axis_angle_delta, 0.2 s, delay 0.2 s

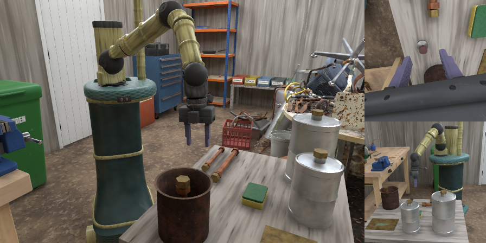R 575 248 173, 6 4 -100, 61 79 7, 53. Camera 1297 -23 500, -91 27 -31, 29 96 0

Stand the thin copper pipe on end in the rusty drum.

position: -4.5 3.1 -3.4; rotation: 0.56 0.81 -0.16 17.2
